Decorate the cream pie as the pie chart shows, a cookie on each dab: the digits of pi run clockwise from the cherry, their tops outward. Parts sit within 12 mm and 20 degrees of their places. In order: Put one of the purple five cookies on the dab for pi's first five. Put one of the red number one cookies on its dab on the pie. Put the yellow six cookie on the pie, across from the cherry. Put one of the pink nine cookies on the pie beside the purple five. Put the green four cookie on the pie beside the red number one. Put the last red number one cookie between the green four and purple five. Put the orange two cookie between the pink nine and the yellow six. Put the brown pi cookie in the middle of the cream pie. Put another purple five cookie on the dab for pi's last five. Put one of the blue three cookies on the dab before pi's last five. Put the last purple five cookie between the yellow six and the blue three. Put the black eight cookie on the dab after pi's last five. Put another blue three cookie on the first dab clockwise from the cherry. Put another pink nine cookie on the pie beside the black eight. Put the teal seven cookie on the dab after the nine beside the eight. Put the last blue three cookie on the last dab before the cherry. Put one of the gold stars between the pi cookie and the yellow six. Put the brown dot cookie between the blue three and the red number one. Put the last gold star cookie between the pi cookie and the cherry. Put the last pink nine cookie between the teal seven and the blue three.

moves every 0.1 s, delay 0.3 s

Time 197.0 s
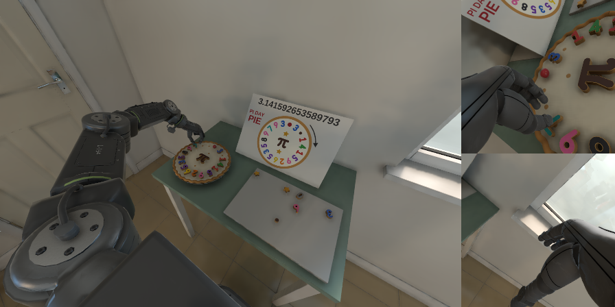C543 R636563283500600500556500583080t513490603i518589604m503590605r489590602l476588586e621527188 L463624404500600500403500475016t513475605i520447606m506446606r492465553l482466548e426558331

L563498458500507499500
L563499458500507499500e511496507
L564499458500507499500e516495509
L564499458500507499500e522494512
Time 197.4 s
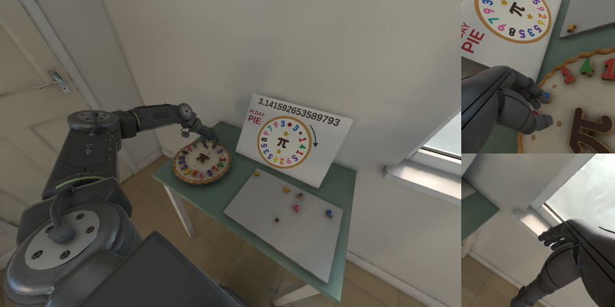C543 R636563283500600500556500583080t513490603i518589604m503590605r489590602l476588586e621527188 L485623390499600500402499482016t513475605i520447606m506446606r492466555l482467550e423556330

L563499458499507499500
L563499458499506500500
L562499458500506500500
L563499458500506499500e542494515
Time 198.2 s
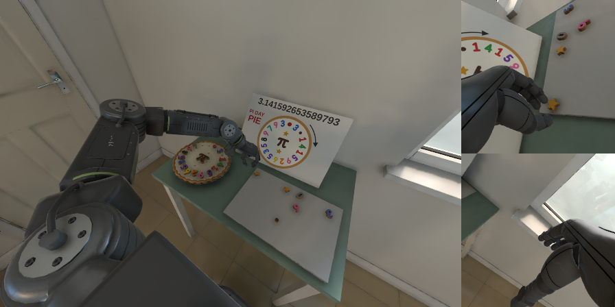C543 R636563283500600500556500583080t513490603i518589604m503590605r489590602l476588586e621527188 L526623364500600500400500497016t513475605i520447606m506446606r492466555l482467550e439553337

L563499458500506499500e560498503
L562499458500506499500e561499499
L562499458500506499500e562501494
L562499458500507499500e563503490
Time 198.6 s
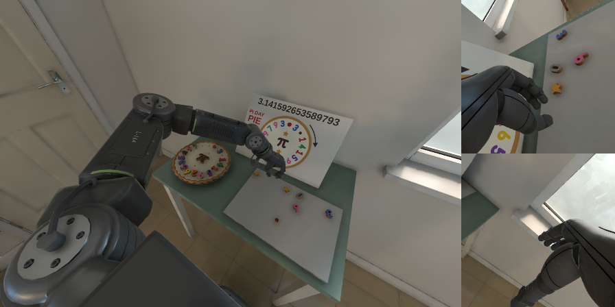C543 R636563283500600500556500583080t513490603i518589604m503590605r489590602l476588586e621527188 L548623349499600500400499505016t513475605i520447606m506446606r492466555l482467550e457552341

L562501458500507499500
L561504460500506499500
L554513464500506499500
L545520470500505499500
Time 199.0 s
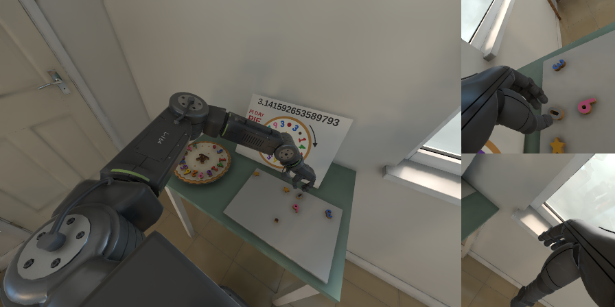C543 R636563283500600500556500583080t513490603i518589604m503590605r489590602l476588586e621527188 L570623335500600500401500513016t513475605i520447606m506446606r492466555l482467550e478551339

L530525479500504499500
L517524488501503499500e522519485
L506516495
hold
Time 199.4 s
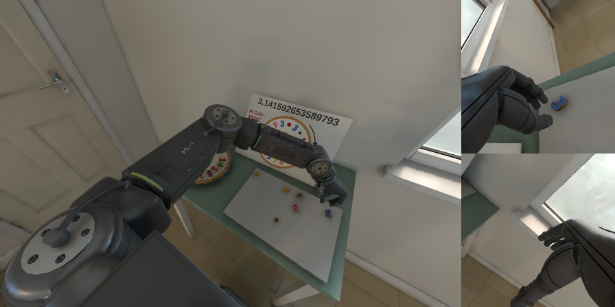C543 R636563283500600500556500583080t513490603i518589604m503590605r489590602l476588586e620527188 L591628322500600499402500521016t513475605i520447606m506446606r492466555l482467550e500559331

L498502500
hold
hold
hold
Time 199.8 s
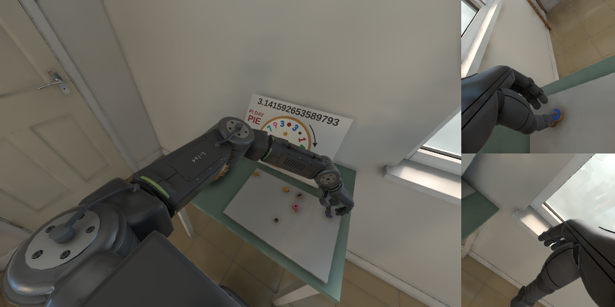C543 R635563283500600500556500583080t513490603i518589604m503590605r489590602l476588586e620527188 L595633319500600500403500523016t513475605i520447606m506446606r492466555l482467550e503562329

hold
hold
L498499500
L497499500
hold
L498499500
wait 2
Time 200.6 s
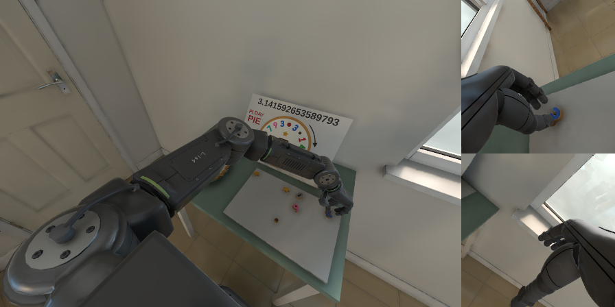C543 R635563283500600500556500583080t513490603i518589604m503590605r489590602l476588586e621527188 L594633320500600500403500523016t513475605i520447606m506446606r492466555l482467550e503562329

L498502500t499504500i499496500m500496500
L498504500499499500500t499505500i499495500m500495500
L498507500
L498507500500499500500
L498509499
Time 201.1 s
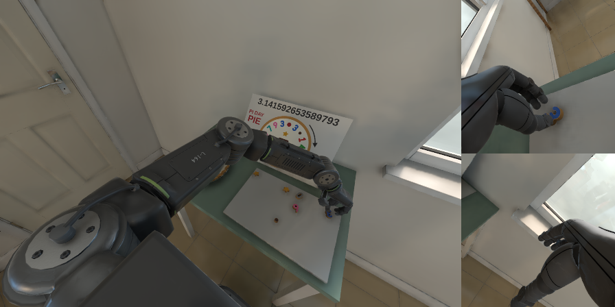C543 R635563283500600500556500583080t513490603i518589604m503590605r489590602l476588586e621527188 L594634320500600500403500523019t513477605i520445606m506445606r492466555l482467550e502562329

L499510499500499500500
L499509499
L499506500
hold
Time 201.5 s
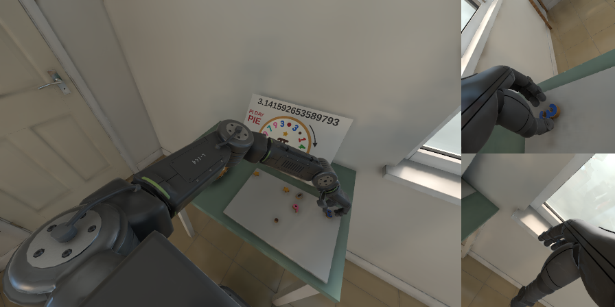C543 R635563283500600500556500583080t513490603i518589604m503590605r489590602l476588586e621527188 L594636320500600500402500522026t512480605i519442606m506441606r492466555l482467550e503564329

hold
hold
Lt500494500i500505500m500504500
Lt500492500i500507500m500506500
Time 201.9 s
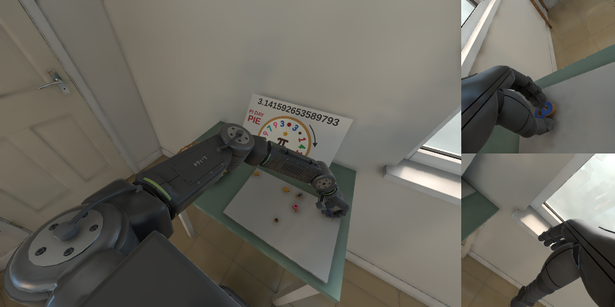C543 R635563283500600500556500583080t513490603i518589604m503590605r489590602l476588586e621527188 L594639320500600499402500521026t512480605i519442606m506441606r492466555l482467550e503566328

hold
Lt500497499i500503499m500502499
L498498500t501493498i500504499m499503499r500500499l500500499
L496491501500499500500r500500497l500500498
L493483504500497500500
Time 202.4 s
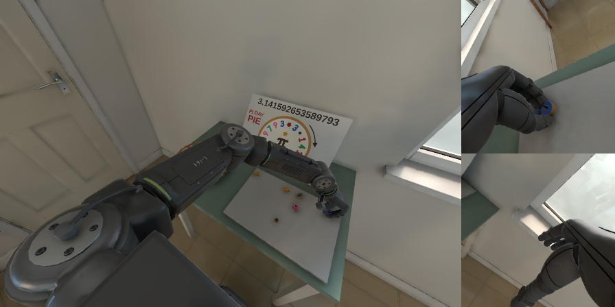C543 R635563283500600500556500583080t513490603i518589604m503590605r489590602l476588586e621527188 L594639320500600499402500521014t512474605i520448606m506446606r492466555l482467550e503566328

L482477512500487500500m500503499l500500498
L469476521500477500500r500500498l500500498e472466519
Re500499502 L455482531500468500500e461470522
L446490537500463500500e452486521
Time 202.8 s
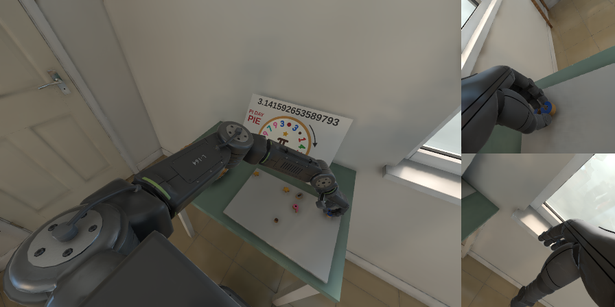C543 R635563283500600500556500583080t513490603i518589604m503590605r489590602l476588586e620527188 L593637321500600499402500520013t512473605i520448606m505447606r492466553l482467549e502564329

L442495541500460500500r499499499l500499499e449495518
L441499542500458500500
L441499543500458500500
L440500543500458500500
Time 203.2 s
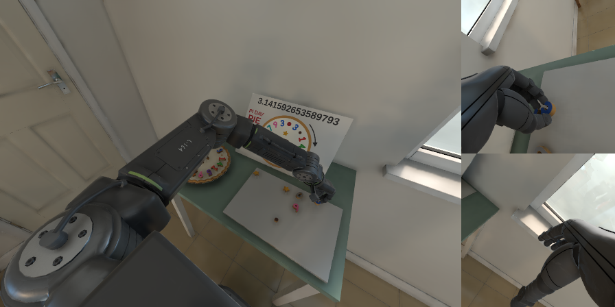C543 R635563283500600500556500583080t513490603i518589604m503590605r489590602l476588586e620527188 L580630330500600500401500488013t512473605i520448606m505447605r492466551l482467547e490554336

L440499543500459500500e457504505
L440498543500458500500e461500503
L440494543500458501500e467498501
L440490543500458501500e470494500
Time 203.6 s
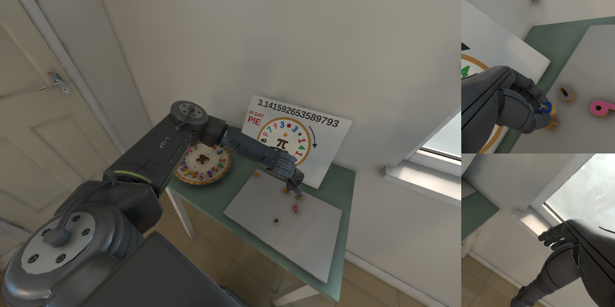C543 R636564283500600500556500583080t513490603i518589604m503590605r489590602l476588586e621528188 L558631346501600499422500437013t513473605i520448606m505447605r491465550l482466546e468557341

L441486543500459501500e474489499
L441486542500459501500
L441486542500459501500
Re501499502 L440489542500458502500e484491498
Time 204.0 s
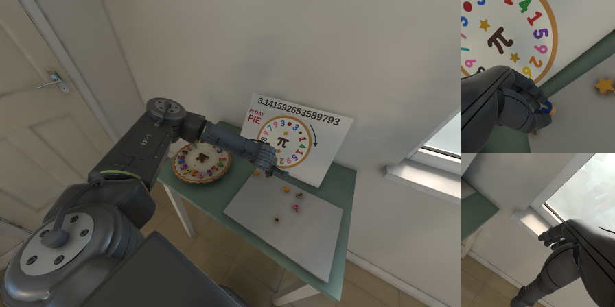C543 R636562283500600500556500583080t513490603i518589604m503590605r489590602l476588586e621527188 L541628359501600499456500410013t513473605i520448606m505447605r491465550l482466546e459554341

L440493543500458502500e490486498
L440496543500458501500e497483499
L440499543500458501500e498488499
L440499543500458501500e502494500
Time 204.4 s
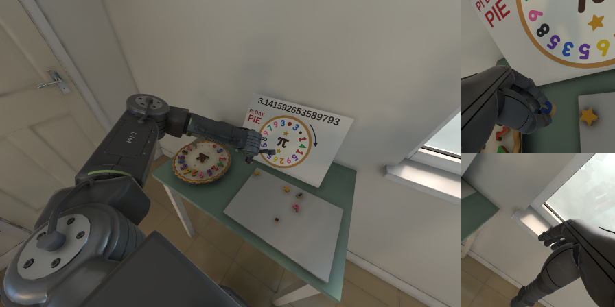C543 R636562283500600500556500583080t513490603i518589604m503590605r489590602l476588586e621527188 L518623376501600500509500400013t513473605i520448606m505447605r491465550l482466546e449550340

L440499542500458501500e506498501
L440499542500459501500e510501502
L444500539500461501500e513506502
L449502535500465501500e516513503
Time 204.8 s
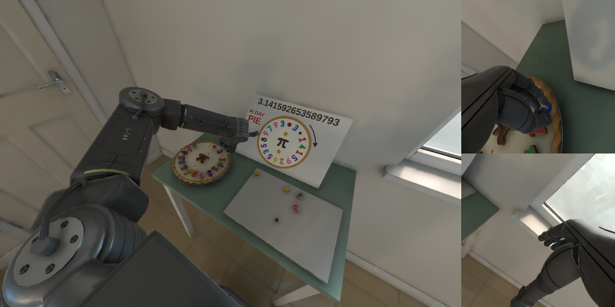C543 R636563283500600500556500583080t513490603i518589604m503590605r489590602l476588586e621527188 L500623389501600500551499414013t513473605i520448606m505447605r491465550l482466546e448548340

L461506527500472501500e519516503
L472509518500479500500e518516502
L485508509500487500500
L493504503
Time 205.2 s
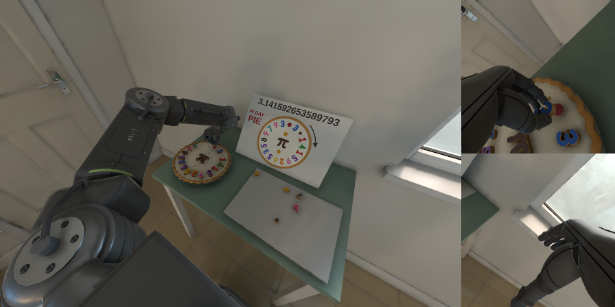C543 R636563283500600500556500583080t513490603i518589604m503590605r489590602l476588586e621527188 L479623404500600500586500449013t513473605i520448606m505447605r491465550l482466546e453550340

hold
hold
hold
hold
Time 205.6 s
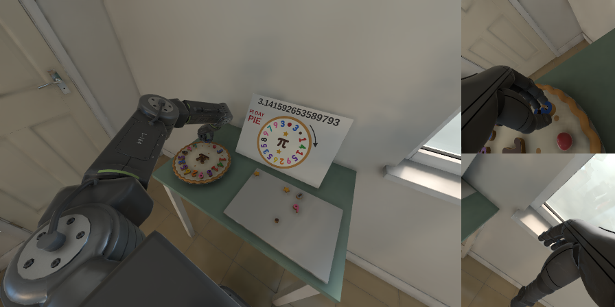C543 R636563283500600500556500583080t513490603i518589604m503590605r489590602l476588586e621527188 L474626408500600500593500463013t513473605i520448606m505447605r491465550l482466546e456553340

hold
L500500499
hold
Lt499494499i499504499r500500499l500500499
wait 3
L500502499500496501500t501495498i500502499m500502499
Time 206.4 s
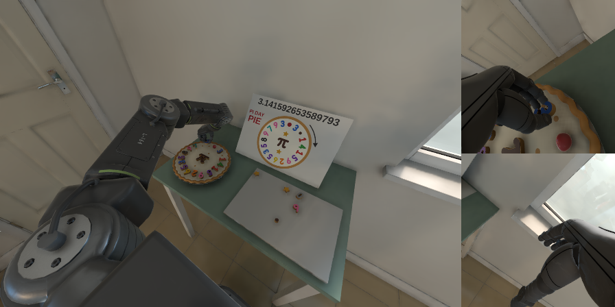C543 R636563283500600500556500583080t513490603i518589604m503590605r489590602l476588586e621527188 L474626408500600500593500463013t512473605i520448606m505447605r491465550l482466546e456553341

L500505499500493501500t501496498r500500501l501500501e516506501
L500507500500490501500t501497499i500501499m500501499e524506501
L500507500501489500500t501494499i500502499m500502499e522506500
L501507500501491500500e521508500
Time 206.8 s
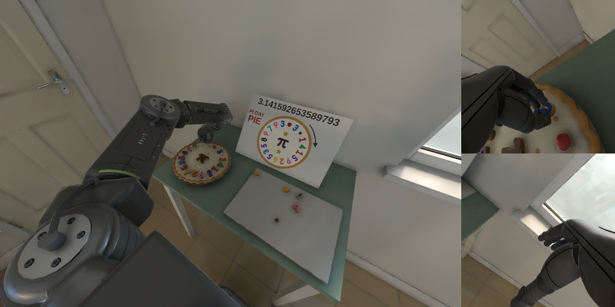C543 R636563283500600500556500583080t513490603i518589604m503590605r489590602l476588586e621527188 L474626408500600500594500465013t511473605i519449606m505447605r491465550l482466545e458554341

L500508499501494500500i500503499m500503499
L499508499500497500500t501494498l500500499
L499506499r500499499
hold
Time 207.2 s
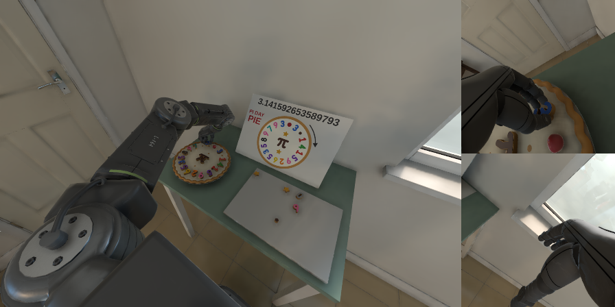C543 R636563283500600500556500583080t513490603i518589604m503590605r489590602l476588586e621527188 L474629408499600500597501476013t512473605i520448605m505447605r491466551l482466546e463555341

hold
hold
Lt501496499m500502499
L499498499t500499500i500501500m500501500
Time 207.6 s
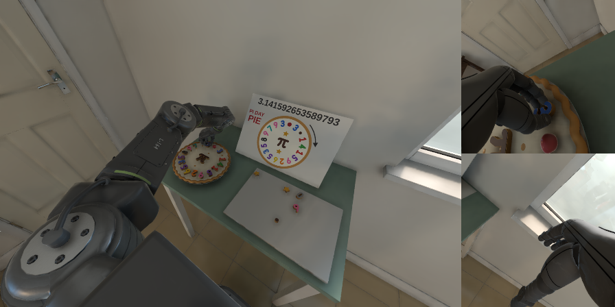C543 R636563283500600500556500583080t513490603i518589604m503590605r489590602l476588586e621527188 L474631409499600500598501478013t512473604i520449605m506447605r492465550l482466545e465557341

Lt500501500i500499500m500499500
L499497499t500501500i500498500m500498500
Lt500502500i500498500m500498500
L500497498t500502500i500497500m500497500
L499494498t500503500i500497500r500500501l500500501
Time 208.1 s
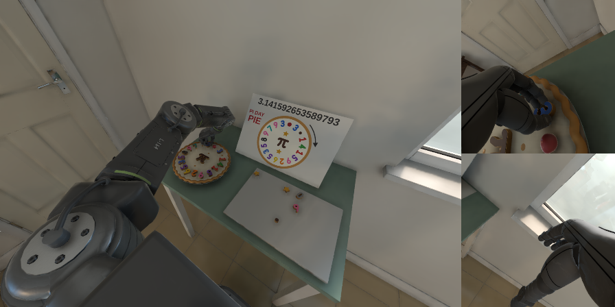C543 R636563283500600500556500583080t513490603i518589604m503590605r489590602l476588586e621527188 L474631409499600500598501478014t512474605i520448605m506446605r492465550l482466545e465557341

L499490498m500499500l500501502
L499485499t501502500i500498500r500500502l500501503e501489501
L499482499l501501503e502485501
L500482499r500500502l501500503e502486500
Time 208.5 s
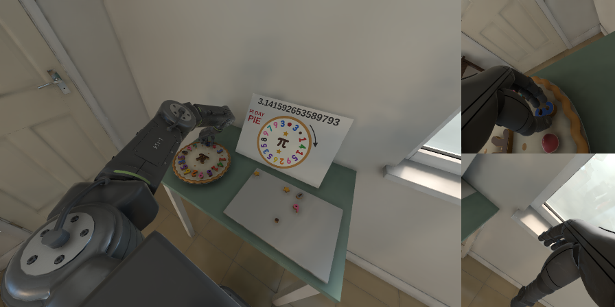C543 R636563283500600500556500583080t513490603i518589604m503590605r489590602l476588586e621527188 L475630408499600500598501478019t512476605i520445605m506443605r492465550l482466545e465557341

Re500499501 L499485499e502488500
L499490498r500500502
hold
hold
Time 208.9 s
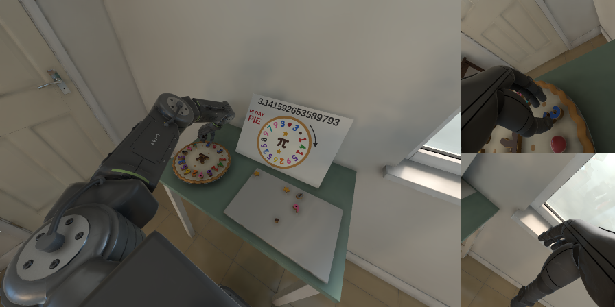C543 R636563283500600500556500583080t513490603i518589604m503590605r489590602l476588586e621527188 L474625409499600500598501478022t512478605i520443605m506443605r492465552l482467549e464551341

Lr500501501
hold
hold
Lt500501500i500498501
Lt500508501i499490502m499507495
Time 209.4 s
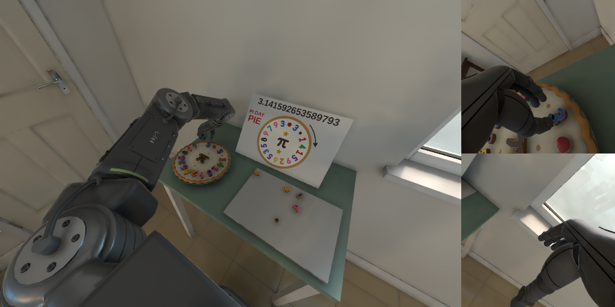C543 R636563283500600500556500583080t513490603i518589604m503590605r489590602l476588586e621527188 L474623408499600500598501478023t512478605i520443605m506443605r492466555l482467550e464549341

Lt500519502i497479502m498516482
Lt500527500i494473499m499520466r500500501
Lt500525497i494478496m501512465r500501501
Li495488496m501503478
Lm500501491
Lm500500496
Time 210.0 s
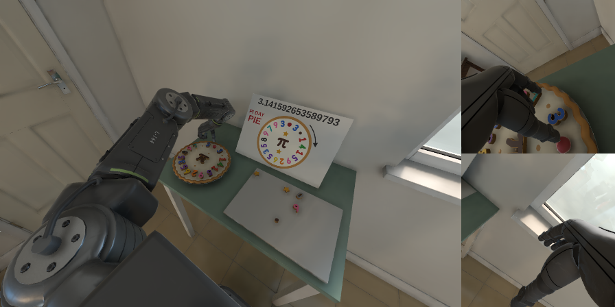C543 R636563283500600500556500583080t513490603i518589604m503590605r489590602l476588586e621527188 L474623408499600500598501478046t512499606i516419607m505462580r492466555l482467550e464550341

hold
Lm500500498
L502499497500502500500t500490501i500504500
L509499493500506500500t500485501i500510500
L518499486500513500500t500484501i500510500
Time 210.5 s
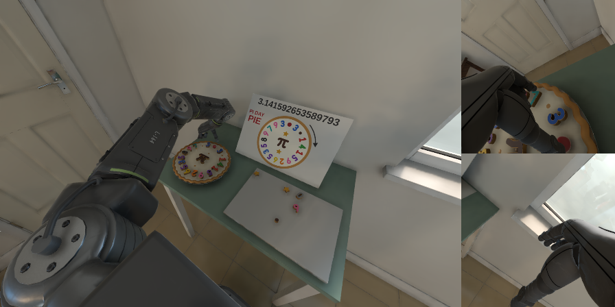C543 R636563283500600500556500583080t513490603i518589604m503590605r489590602l476588586e621527188 L474623408499600500598501478059t512510603i513415605m505463563r492467556l482467550e464550341

L529499478500520500500t500486500
L538499471500526500500t500486500i500507499
L543499467500530499500t500487500i500511500e495480498
L545500466500531499500t500489500i500512500e500480497
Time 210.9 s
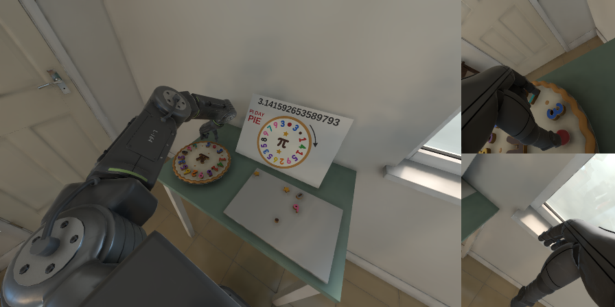C543 R636563283500600500556500583080t513490603i518589604m503590605r489590602l476588586e621527188 L477623407499600500596501472041t512497604i513425606m505463563r492467556l482467550e463548341

L546500466499532500500t500497500i500511500
L546500466499532500500t500498500i500504500m500500499r500500499
L545500466499532500500t500502500m501500500r500499500e502495499
L545499466500532499500i500502500m500499500e502500500
